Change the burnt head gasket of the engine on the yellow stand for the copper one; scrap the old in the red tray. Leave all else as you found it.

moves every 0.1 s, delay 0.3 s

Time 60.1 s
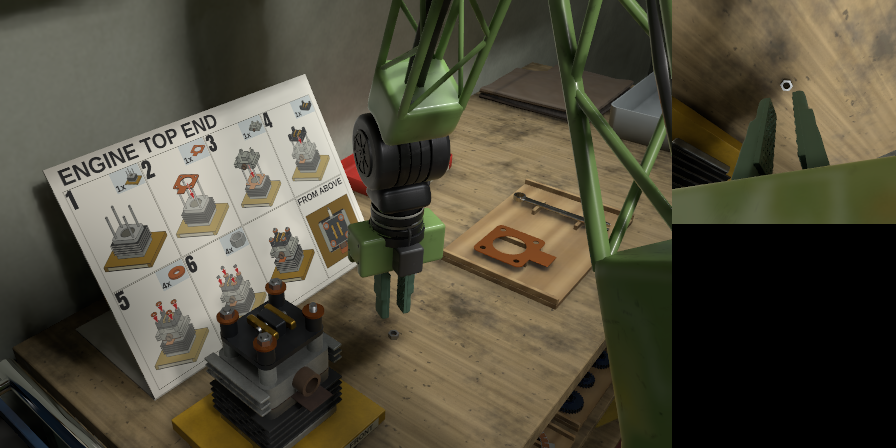C533 R518643421500600500595500531019e538484364

R475461479500530500500
R472464476500530500500
R469468474500530501500
R467473473499530501500
R465477471499529500500
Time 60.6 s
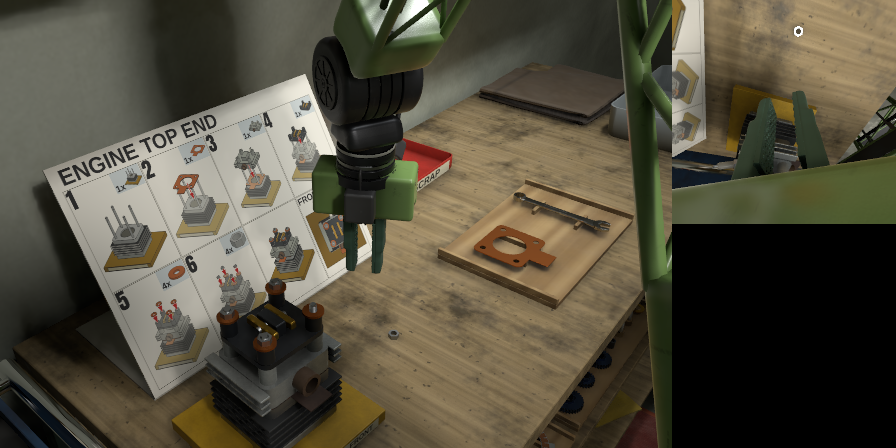C533 R507620412500600500597500475019e540473341

R463481469499529500500
R462485468500530501500
R462491469500530501500
R465499471499527500500
R470505475499523500500
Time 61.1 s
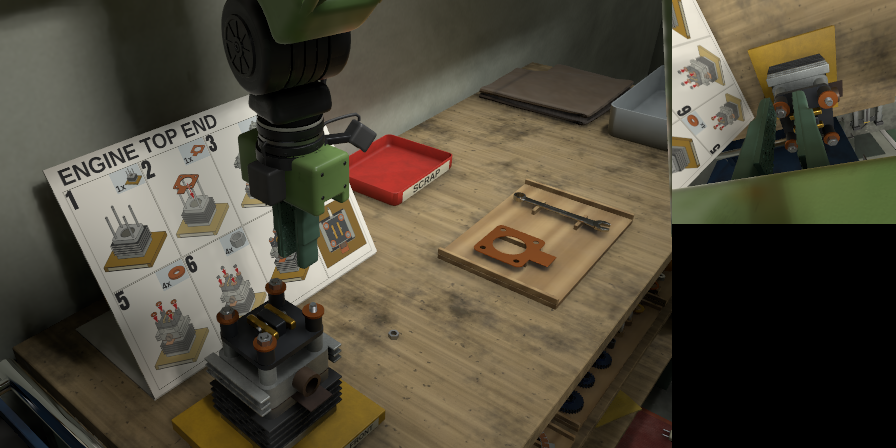C533 R488606395500600500569500427019e539468325

R480510484500517501500
R490512492500511501500
R497508497
R499503499499502500500
hold
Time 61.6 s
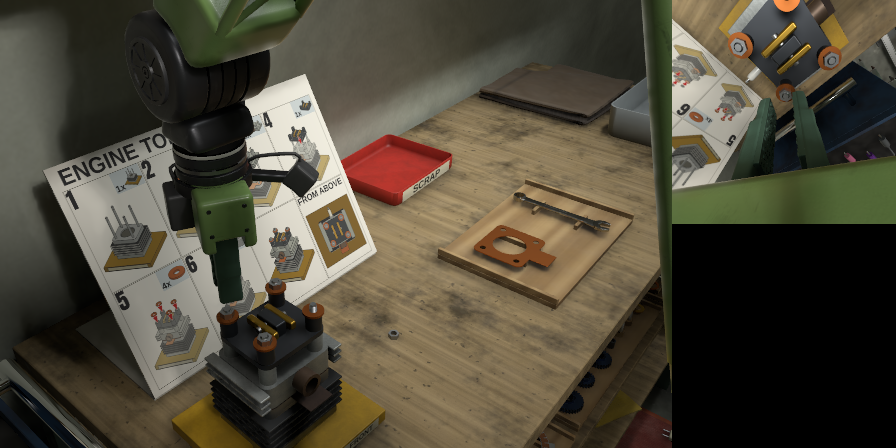C533 R473608383500600500533500405019e533468319

R500500501500500500500
R501501500
R501506500
R500511500
R500512500500501500500
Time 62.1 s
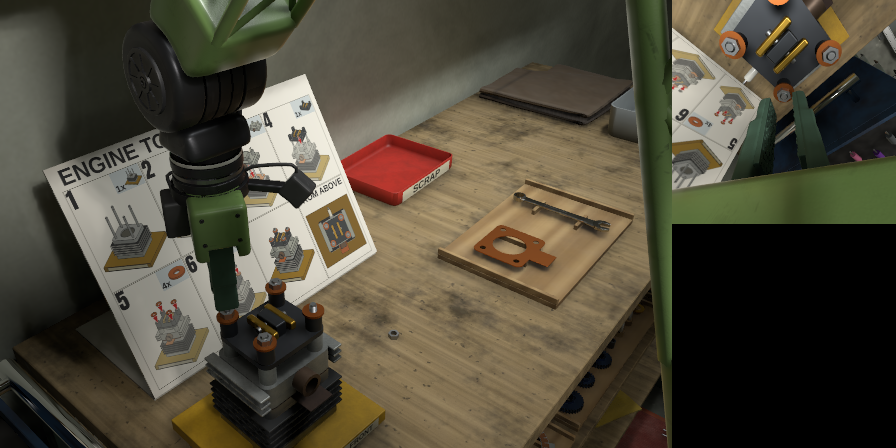C533 R473609382500600500529500404019e532469320

R500511500
R500507501
hold
hold
R500500500500500500481
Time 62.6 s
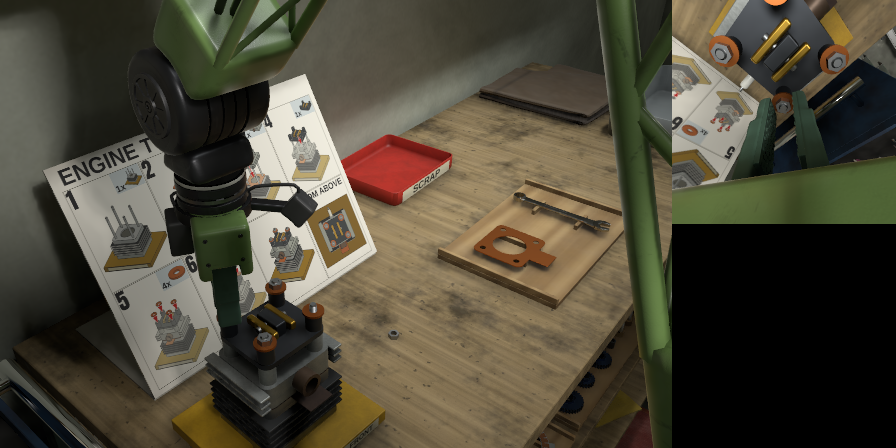C533 R473614382500600500529500404019e529470322

hold
hold
hold
hold
hold
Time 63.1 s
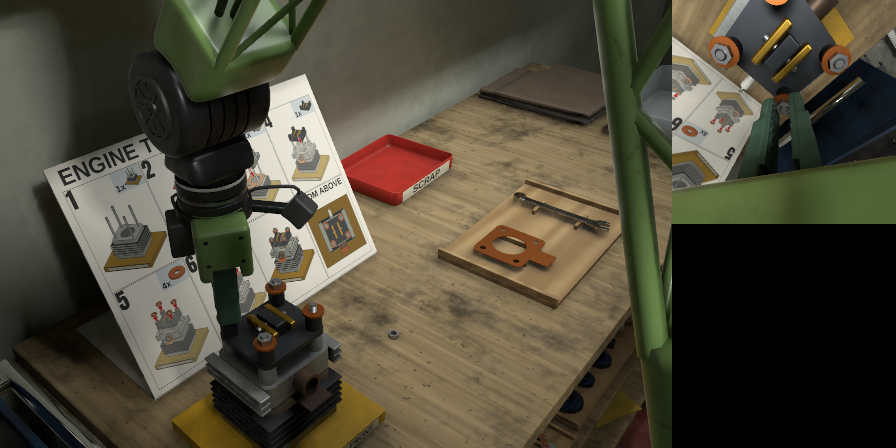C533 R473614383500600500529500404013e529470323

R500500500500491500500
R500500500500474500500
R500500500500463500500
R500500500500460500500
R500500500500460500500
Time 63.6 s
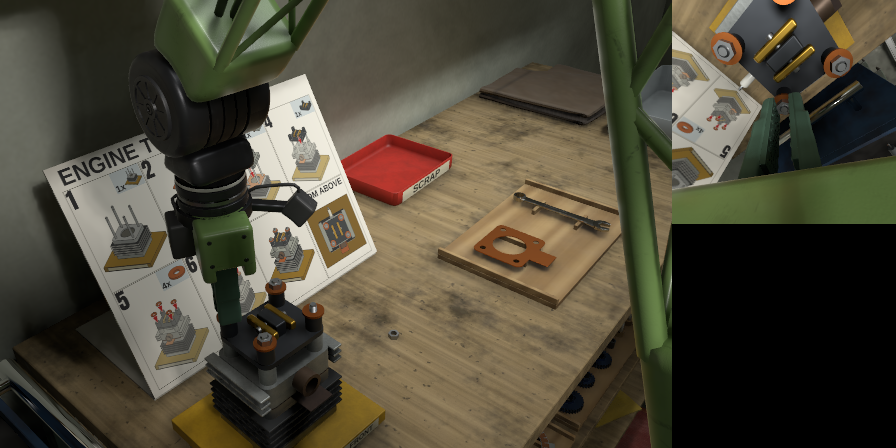C533 R473614383500600500539500408012e529470323

R500500500500460500500
R500500499500460500500
R500500499500460500500
R500500499500460500500
R500500499500459500500
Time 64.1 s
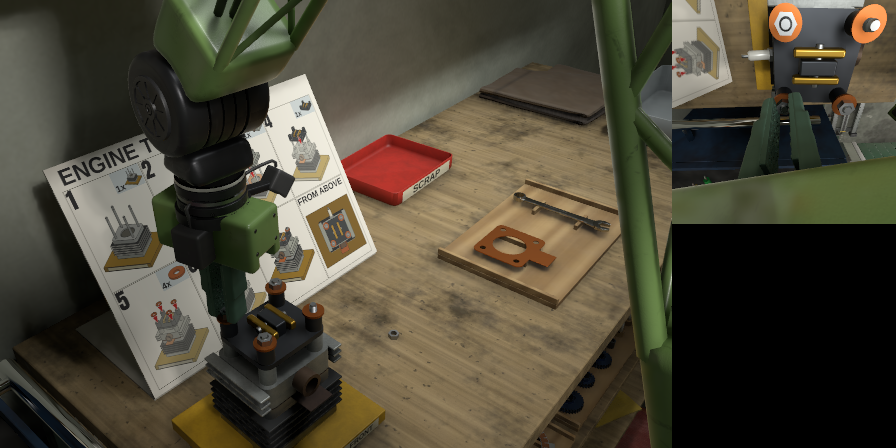C533 R473614383500600500592500460012e529470323

R500500499500459500500
R501500499499460500500
R501500499499460500500
R501500499500460500500
R501500499500460500500
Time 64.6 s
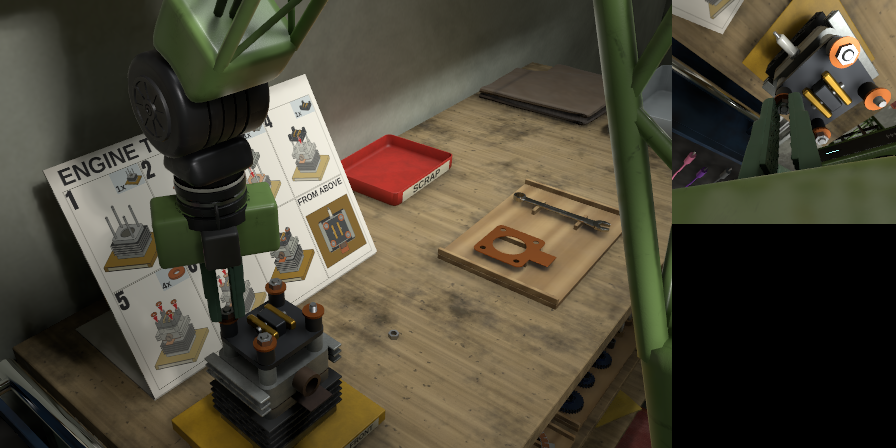C533 R473614383500600500594500535012e529470323

R501500499500460499500
R501500499500460499500
R501500500500459500500
R501500500500459500500
R501500500500460500500
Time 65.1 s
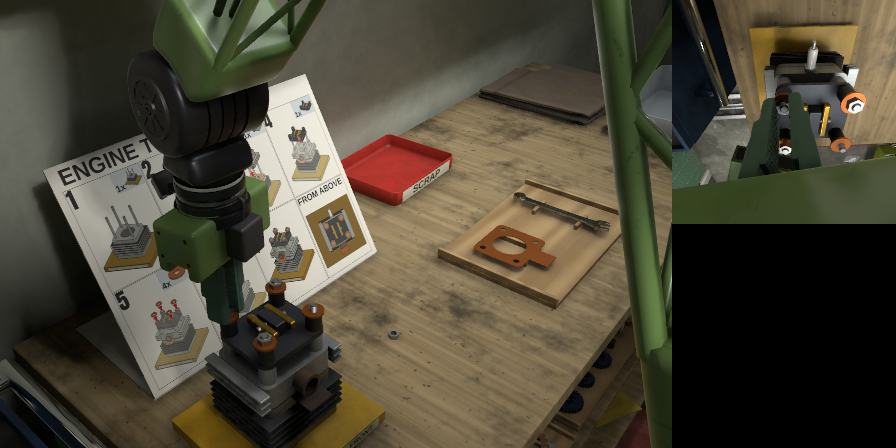C533 R472614383500600500543500590012e529470323

R501500500500460500500
R501500500500460500500
R501500500500460500500
R501500500500460499500
R501500501500460499500
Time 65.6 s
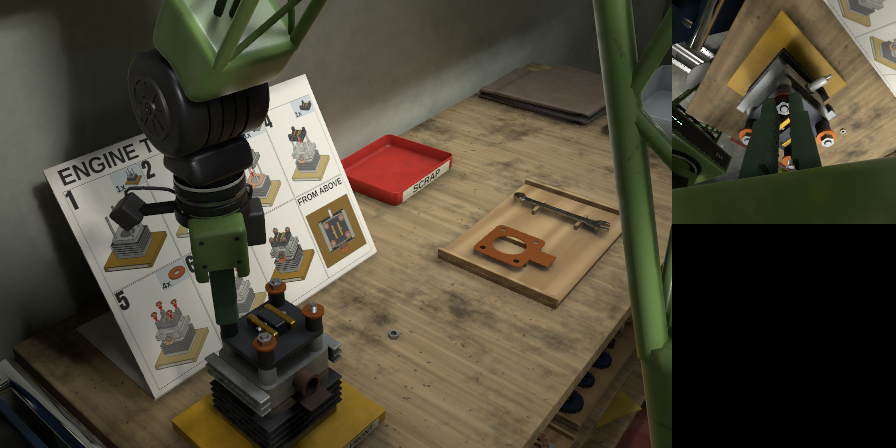C533 R472614382500600500468500595012e529470323

R501500501500460500500
R501500501500459500500
R501500501501459500500
R501500501501460500500
R501500501500461500500
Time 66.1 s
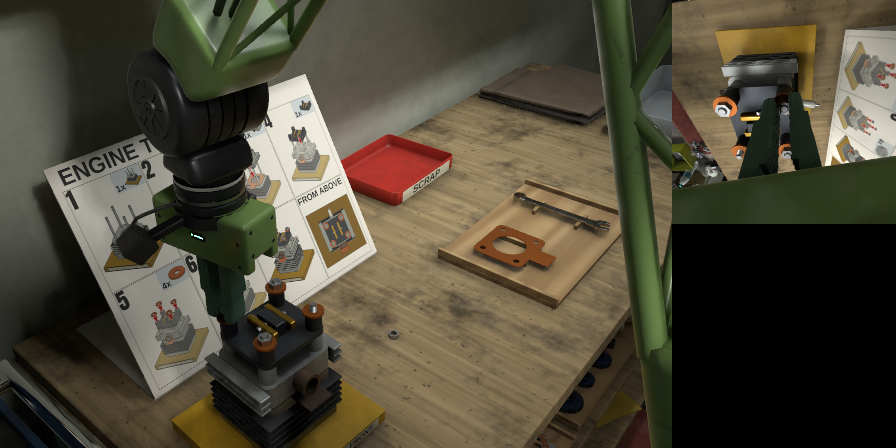C533 R473614382500600499411500546012e529470323

R500500501500467500500
R500500501500475500500
R500500501500486500500
hold
hold
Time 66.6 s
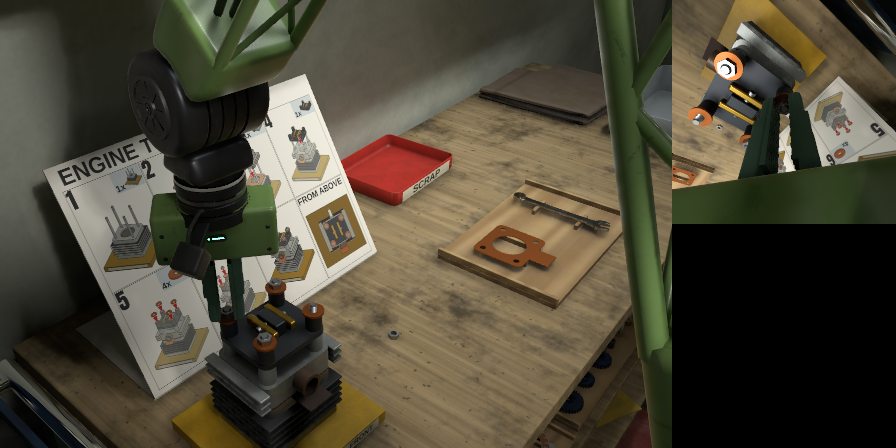C533 R473614382500600500402500479012e529470323

R500500501500500500510
R500500501500500500507
hold
hold
R500500500500502500500
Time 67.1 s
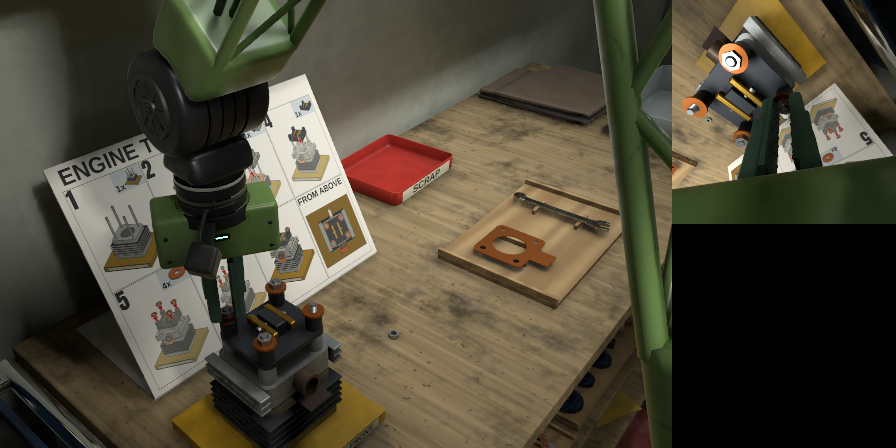C533 R473614382500600500405500470017e529470323

R500500500500514500500
R500500500500530500500
R500500500500538500500
R500500500500540500500
R500500500500541500500
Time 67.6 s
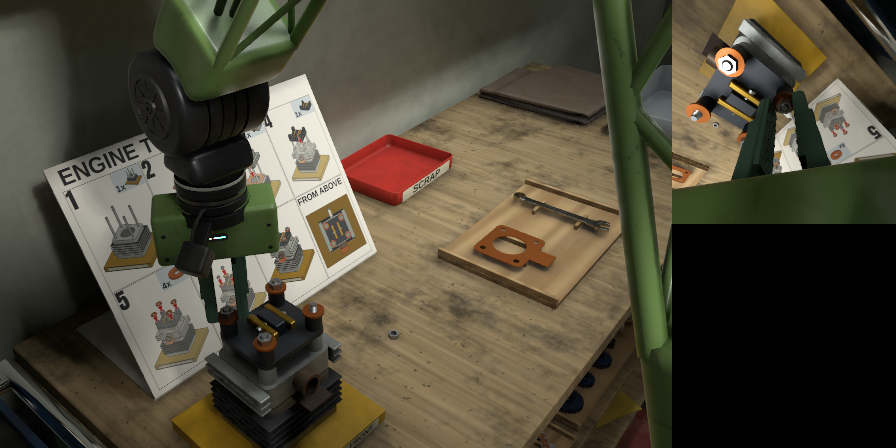C533 R473614383500600500401500485019e529470323

R500500500500541500500
R500500500500540500500
R500500500500540500500
R500500500500540500500
R500500500500540499500
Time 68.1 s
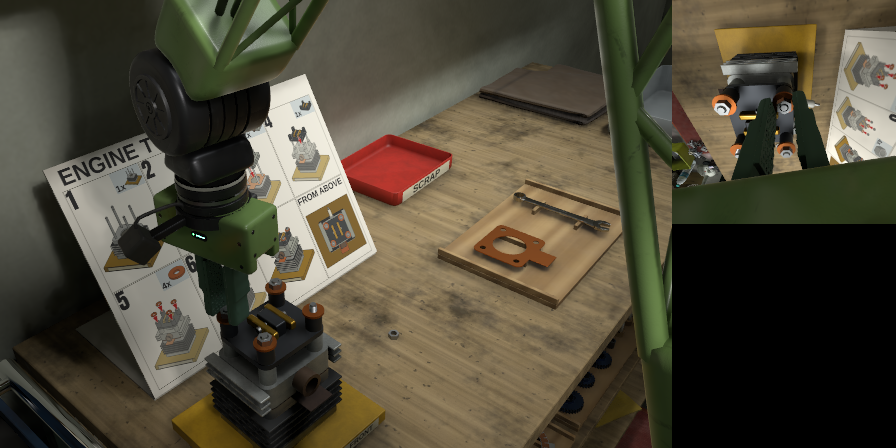C533 R473614383500600500419500558019e529470323

R500500500500540499500
R500500500500540500500
R500499500500540500500
R500500500500540500500
R500500500500541500500
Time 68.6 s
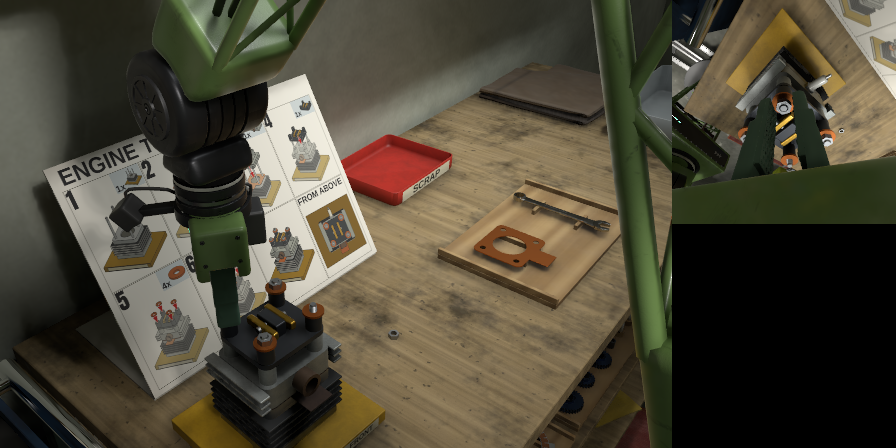C533 R473614383500600500482500598019e529470323

R500500500500541500500
R500500500500540500500
R500500500500540500500
R500500500500540500500
R500500500500540500500
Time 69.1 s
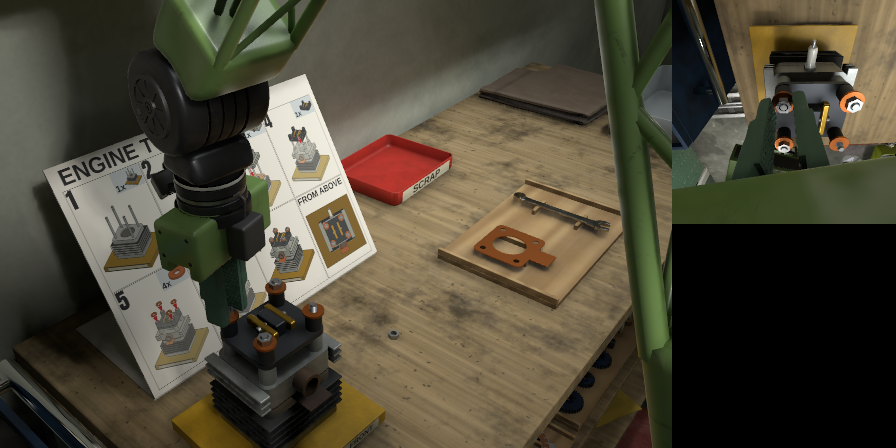C533 R473614383500600500555500583019e529470323

R500500500500540500500
R500500500500540500500
R500500500500540500500
R500500500500541500500
R500500500500541500500
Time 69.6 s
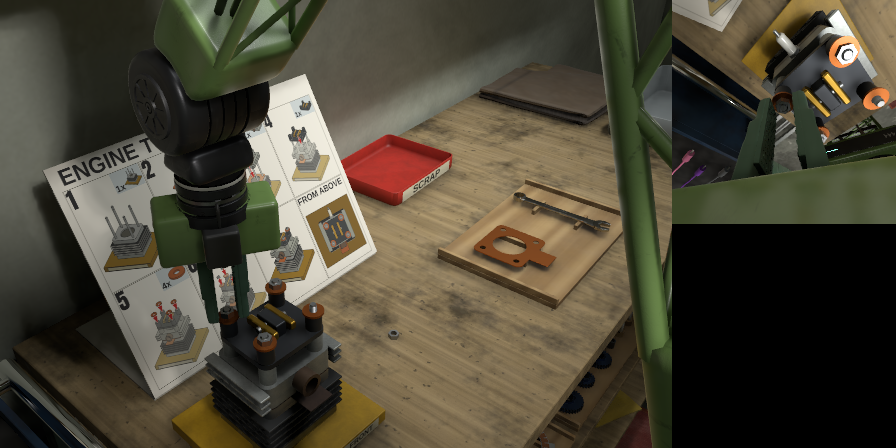C533 R473614383500600500598500522019e529470323

R500500500500540500500
R500500500500540500500
R500500500500540500500
R500500500500540500500
R500500500500540500500
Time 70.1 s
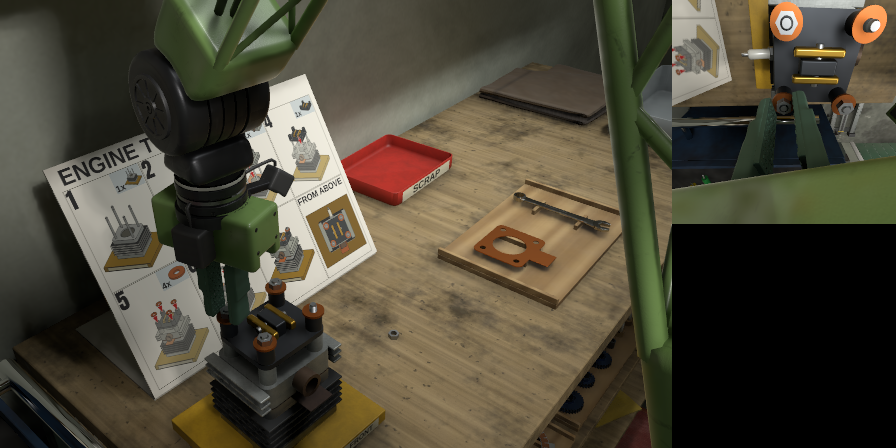C533 R473614383500600500585500448019e529470323

R500500500500540500500
R500500500500540500500
R500500500500539500500
R500500500500537500500
R500500500500528500500
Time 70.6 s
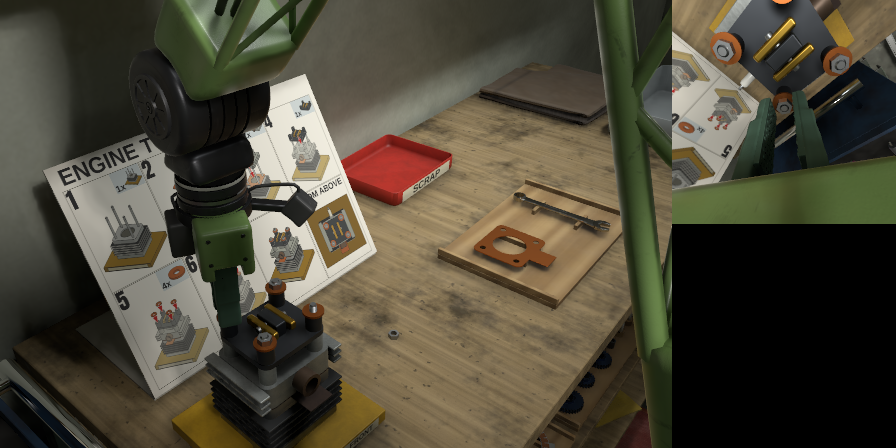C533 R473614383500600500525500403019e529470323

R500500500500513500500
R500500500
R500500500500500499500
R500500500500500500481
R500500500500500500500
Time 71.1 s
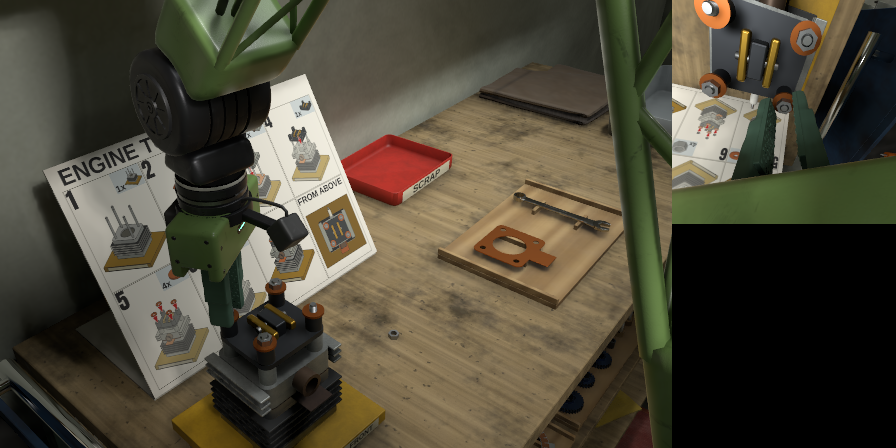C533 R473614383500600500477500403019e529470323

hold
hold
hold
hold
R500499500500492500500
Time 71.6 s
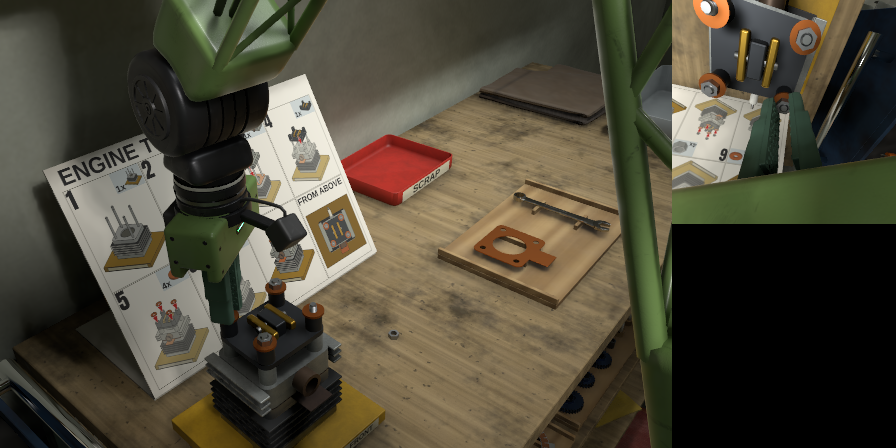C533 R473614383500600500477500403012e529470323

R500499500500476500500
R501499500500464500500
R501499500500460500500
R501499500500460500500
R500499500500460500500
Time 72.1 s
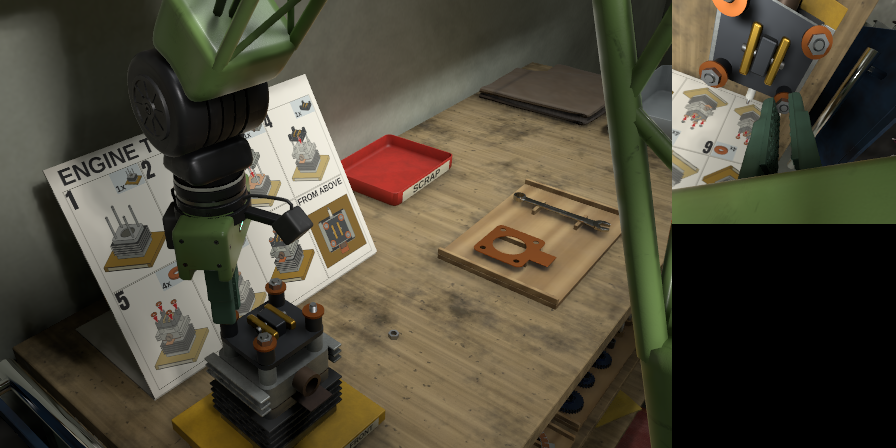C533 R473614383500600500501500400012e529470323

R500499500500460500500
R500499500500460500500
R501499500500460500500
R501499500500459500500
R500499500500459500500
